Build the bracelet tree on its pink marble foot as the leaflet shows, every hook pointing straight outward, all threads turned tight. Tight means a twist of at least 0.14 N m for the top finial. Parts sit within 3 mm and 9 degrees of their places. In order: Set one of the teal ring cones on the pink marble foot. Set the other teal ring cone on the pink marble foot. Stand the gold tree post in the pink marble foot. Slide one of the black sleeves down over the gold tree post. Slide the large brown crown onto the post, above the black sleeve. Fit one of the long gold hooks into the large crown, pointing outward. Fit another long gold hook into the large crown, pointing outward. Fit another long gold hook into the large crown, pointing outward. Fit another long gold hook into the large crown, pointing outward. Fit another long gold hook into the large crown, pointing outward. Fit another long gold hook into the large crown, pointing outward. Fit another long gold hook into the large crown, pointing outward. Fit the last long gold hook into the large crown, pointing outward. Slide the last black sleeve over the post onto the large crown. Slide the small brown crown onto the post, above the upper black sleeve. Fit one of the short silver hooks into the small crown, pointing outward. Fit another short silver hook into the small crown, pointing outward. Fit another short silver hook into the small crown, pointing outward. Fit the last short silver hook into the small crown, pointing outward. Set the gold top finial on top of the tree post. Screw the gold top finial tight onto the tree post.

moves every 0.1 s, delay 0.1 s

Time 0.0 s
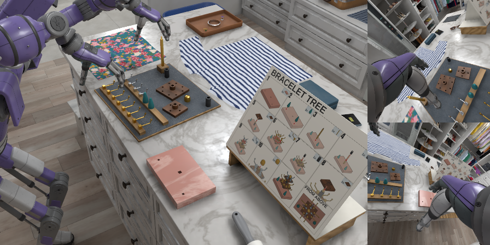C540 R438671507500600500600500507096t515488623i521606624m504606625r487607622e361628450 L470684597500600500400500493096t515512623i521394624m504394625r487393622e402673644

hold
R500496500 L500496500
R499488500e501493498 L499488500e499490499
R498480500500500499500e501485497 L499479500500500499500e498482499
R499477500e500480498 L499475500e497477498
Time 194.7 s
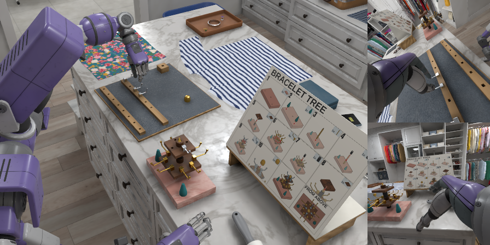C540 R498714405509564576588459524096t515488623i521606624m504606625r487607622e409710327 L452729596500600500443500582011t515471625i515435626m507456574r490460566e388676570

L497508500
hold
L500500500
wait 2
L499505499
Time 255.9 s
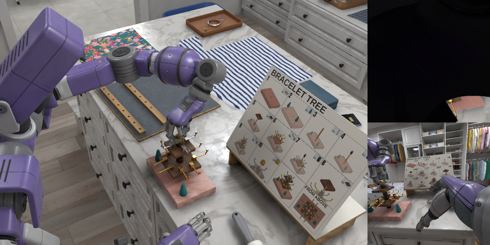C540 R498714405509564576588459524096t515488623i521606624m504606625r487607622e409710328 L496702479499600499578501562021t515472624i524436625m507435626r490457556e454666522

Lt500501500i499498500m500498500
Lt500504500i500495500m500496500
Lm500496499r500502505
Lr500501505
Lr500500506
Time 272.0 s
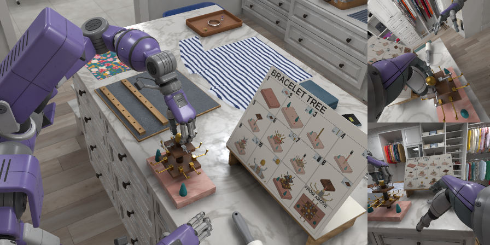C540 R498714405509564577588459524096t515488623i521606624m504606625r487607622e409711327 L496703479500600501426499568030t515476624i524431625m506431626r490460566e429654551

L500499499500454500500
L500500499500453500500e511491487
L501500499500452500500
L501500500500448500500
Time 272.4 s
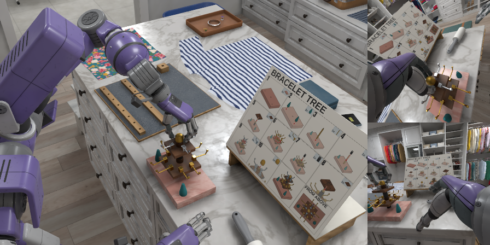C540 R498714405509564576588459524096t515488623i521606624m504606625r487607622e409710327 L496703479499600500400499505030t515476624i524431625m506431626r490460566e432648545

L501500499500445500500e525481460
L501499499501445500500
L500500499501453500500
L500500500501466500500e513490470
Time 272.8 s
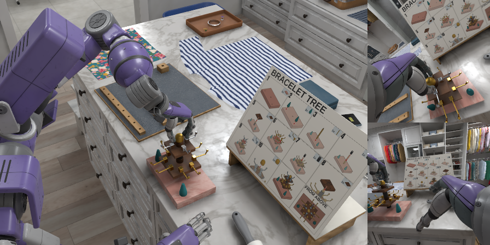C540 R498714405509564576588459524096t515488623i521606624m504606625r487607622e409710327 L496702479500600500425500434030t515476624i524431625m506431626r490460566e442642529

L499500501501480501500
L499499500500492500500
hold
hold
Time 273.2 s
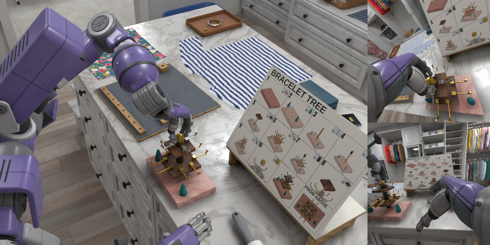C540 R498714405509564576588459524096t515488623i521606624m504606625r487607622e409710327 L496702479500600500438500421030t515476624i524431625m506431626r490460566e444640524

Lt500499500i500501500m500502500
Lt500496500i500505500m500505500
Lm500505500
Lt500496500i500505500m500506500
Lt500496500i500505500m500506500
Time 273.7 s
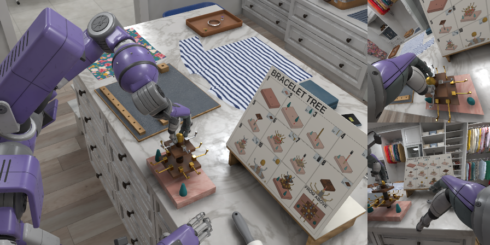C540 R498714405509564576588459524096t515488623i521606624m504606625r487607622e409710327 L496702479500600500438500421022t515473624i524436625m506436626r490460566e444640524

Lt500501500i500503500m500506500
Lt500494498i500502499m500503498
Lt501484496i499505498m500505497r500499498
Lt502476492i498509496m499508495r500500497
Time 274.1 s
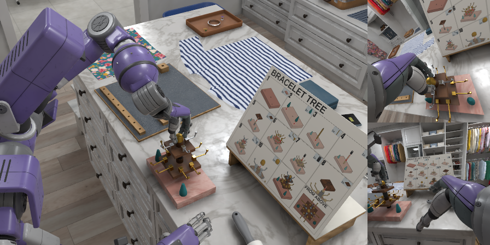C540 R498714405509564576588459524096t515488623i521606624m504606625r487607622e409710327 L496702479500600500438500421019t515473624i524438625m506439626r490460565e444640524

L500500499500505500500i498510497m499510496r500500497e497497502
L500500499500514500500t502478492i498512496m499511495r500500497
L500500500500528500500t502479493r500500497
L500500500500543500500r500500497e481508536
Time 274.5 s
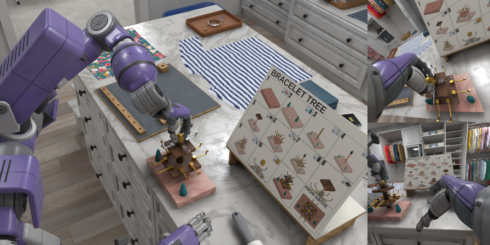C540 R498714405509564577588459524096t515488623i521606624m504606625r487607622e409710327 L496702479500600500427500432017t515470624i523437625m505439625r490459561e441640529

L500500501500551501500r500499497
L499500501499555501500e474519544
L500500501499553500500r500499498
L500500500499552500500
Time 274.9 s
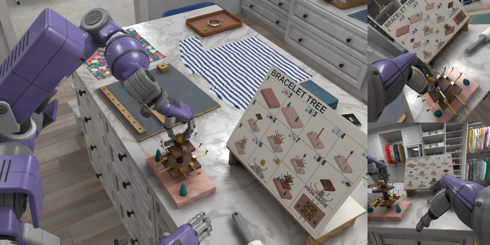C540 R498714405509564577588459524096t515488623i521606624m504606625r487607622e409710327 L496703479499600500400499501017t515470624i523437625m505439625r490458558e432647546

L500500501499548500500r500499498
L500500501499548500500
L501500501499547500500
L501500501499546500500
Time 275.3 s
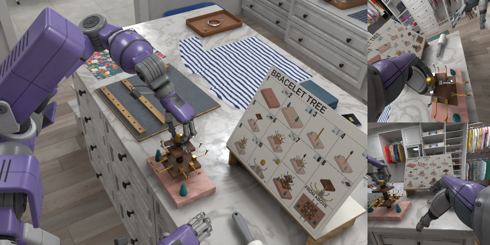C540 R498714405509564577588459524096t515488623i521606624m504606625r487607622e409710327 L496703479500600501426499568017t516470624i523437625m505439625r490457556e430658552

L500500501499547501500
L500500500500550501500
L501500500500552500500t500479493r500499500e529511473
L501500500500555499500
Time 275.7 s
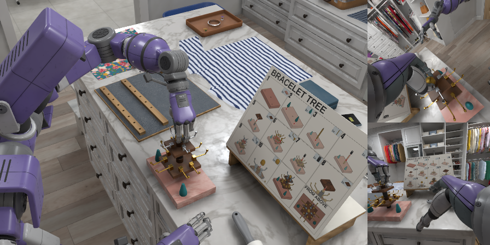C540 R498714405509564576588459524096t515488623i521606624m504606625r487607622e409710327 L496703479499600500489500599017t516470624i523437625m505439625r490457556e440666544

L500500500500555499500
L500500499500546500500e527499460
L500500499501534500500
L500500500501519500500
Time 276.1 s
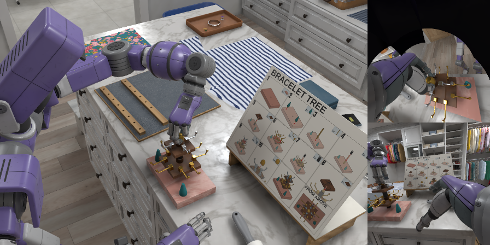C540 R498714405509564576588459524096t515488623i521606624m504606625r487607622e409710327 L496703479499600499558501582017t515470624i523438625m505439625r490456556e451667528

hold
hold
hold
hold
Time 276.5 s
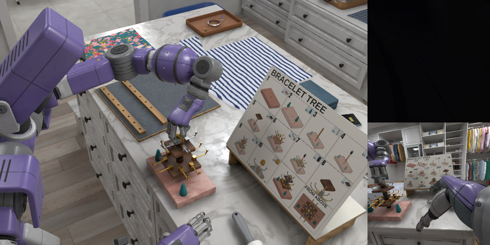C540 R498714405509564576588459524096t515488623i521606624m504606625r487607622e409710327 L496703479499600499567501575017t515470624i523438625m505439625r490456556e452667526

Lt500487496i499507498m500506498
Lt500498500i500501500m500501500
Lt500501500i500499500m500499500
Lt500501500i500499500m500499500
Lt500501500i500498500m500498500
Lt500502500i500498500m500498500
Lt500504500i500495500m500494500r500501503
Lt500503500i500496500m501495500r500503506
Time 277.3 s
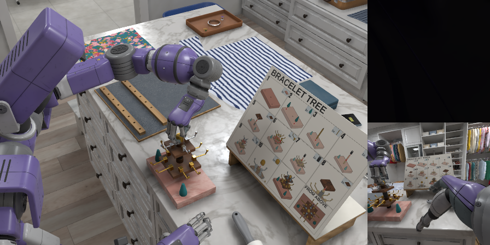C540 R498714405509564576588459524096t515488623i521606624m504606625r487607622e409710327 L496703479499600500566501575025t515474624i523433625m505434626r490457557e452667526

Lr500503507
Lr500502506
Lm500499500r500500504
L500500500500499500500
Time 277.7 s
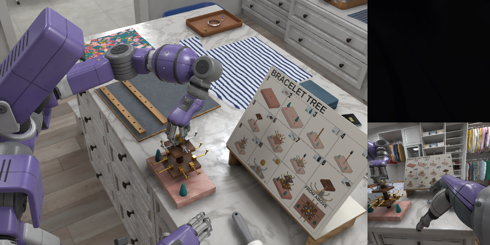C540 R498714405509564576588459524096t515488623i521606624m504606625r487607622e409710327 L496703479499600500566501575030t514476624i523431625m506431626r490460565e452667526

L500500500500495500500
L500500500501490500500r500500501
L500500500501480499500
L500499500500464499500
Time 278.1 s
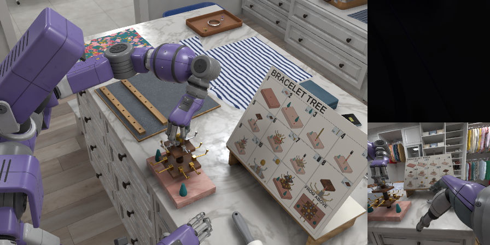C540 R498714405509564577588459524096t515488623i521606624m504606625r487607622e409710327 L497703479500600501553499585030t514476624i523431625m506430626r490460566e450667531

L499499501500451500500e471497541
L499500501500447500500
L499500500499446500500e466486534
L500499499499446500500
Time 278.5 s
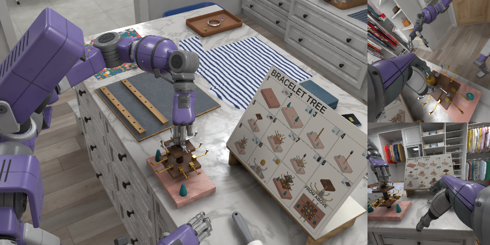C540 R498714405509564577588459524096t515488623i521606624m504606625r487607622e409710327 L496703479499600501479499598030t514476624i523431625m506430626r490460566e437664547

L500499499499448500500e475475515
L499500499499452499500
L499500500500455499500
L500500500500454500500e497475492
